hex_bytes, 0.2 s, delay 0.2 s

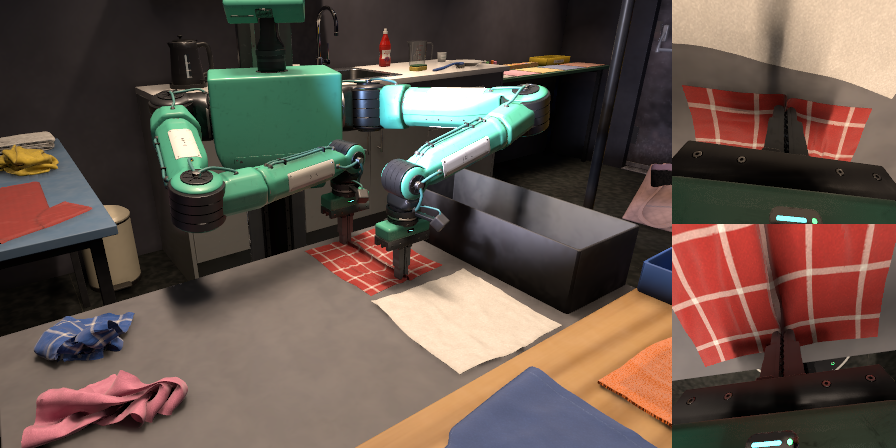R 14 521 1114, -1 100 1, -83 0 -56, 2. L 130 521 938, 0 100 -1, -83 0 -55, 2. Base. Camera 534, -1 40 92, 100 2 0

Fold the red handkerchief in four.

80380474180D80F7FBF448027FF74D800800800FFF800800800
